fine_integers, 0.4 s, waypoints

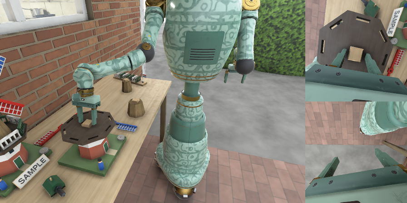R 133 -320 887, -1 0 -100, 0 100 0, 110. L -432 527 931, -24 5 -97, 22 98 -1, 58. Base. Camera -1036 196 1402, 86 5 -51, 6 -100 -1
13310,-31966,88739,38,-31354,-65,11000,-43244,52667,93146,-3229,-28766,-327,5752,0,0,0

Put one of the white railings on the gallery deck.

13322,-31992,88733,37,-31350,-72,11000,-38707,52139,97466,-3587,-28947,-299,5752,1,-2,0
